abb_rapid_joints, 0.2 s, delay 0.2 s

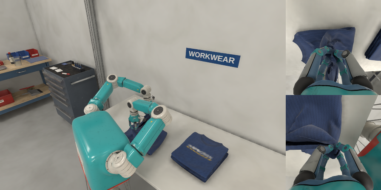R joints 120 17 -81 97 115 -77 -59, 295 89 185, 0 1 -100, -94 34 0, 2, tips 0 -5 124, 7 0 123, 0 10 124, -13 0 123. L joints 109 60 -94 101 -68 72 40, 479 177 185, 7 -13 -99, 94 -32 10, 6, tips 0 5 123, 11 0 123, 0 -15 120, -6 0 123. Torso joints 374. Base. Camera -146 -833 1014, 43 76 -48, 86 -51 -4
T_ROB_R: MoveAbsJ [120.4,16.8,-81.4,96.7,114.8,-77.1,-58.9], vmax, fine, tool0;
T_ROB_R: g_MoveTo 1.9;
T_ROB_R: Set_thumb [0.0,-4.9,123.7];
T_ROB_R: Set_index [7.3,0.0,122.9];
T_ROB_R: Set_middle [0.0,10.4,124.4];
T_ROB_R: Set_ring [-12.9,0.0,122.6];
T_ROB_L: MoveAbsJ [109.3,60.2,-93.8,101.1,-67.5,72.0,39.6], vmax, fine, tool0;
T_ROB_L: g_MoveTo 6.3;
T_ROB_L: Set_thumb [0.0,5.1,123.0];
T_ROB_L: Set_index [11.1,0.0,123.1];
T_ROB_L: Set_middle [0.0,-14.6,120.4];
T_ROB_L: Set_ring [-5.8,0.0,122.6];
Set_torso [373.6];
Set_base [0.0,0.0,0.0];

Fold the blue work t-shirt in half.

T_ROB_R: MoveAbsJ [120.3,16.6,-81.5,96.6,114.7,-77.0,-58.9], vmax, fine, tool0;
T_ROB_R: g_MoveTo 0.0;
T_ROB_R: Set_thumb [0.0,19.4,104.9];
T_ROB_R: Set_index [-22.6,0.0,97.0];
T_ROB_R: Set_middle [0.0,-26.1,94.7];
T_ROB_R: Set_ring [18.6,0.0,98.4];
T_ROB_L: MoveAbsJ [109.1,60.3,-93.9,101.3,-67.7,71.9,39.7], vmax, fine, tool0;
T_ROB_L: g_MoveTo 0.0;
T_ROB_L: Set_thumb [0.0,-18.1,105.6];
T_ROB_L: Set_index [-22.0,0.0,97.1];
T_ROB_L: Set_middle [0.0,11.5,102.7];
T_ROB_L: Set_ring [23.6,0.0,97.2];
